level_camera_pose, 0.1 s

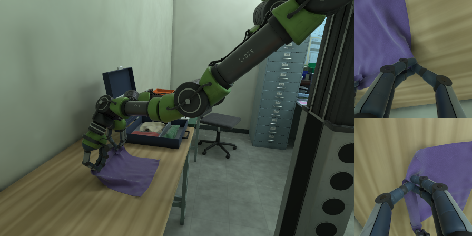R -257 452 928, -2 100 1, 98 2 -19, 0, tips 0 -6 144, 12 3 146, -12 3 146. L -286 452 744, -4 99 10, -61 6 -79, 0, tips 0 6 143, 12 -1 146, -12 -1 145. Base. Camera 1356, 1 31 95, 100 -5 0
R436613482498600501598502481000t500500500i500500500m500500500 L428613436496599510439506421000t500500500i500500500m500500500 B500500500

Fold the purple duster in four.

R433615483494600501598506481000t500528482i500477486m500476486 L426615436494600508426501433000t500475484i500524485m500520488
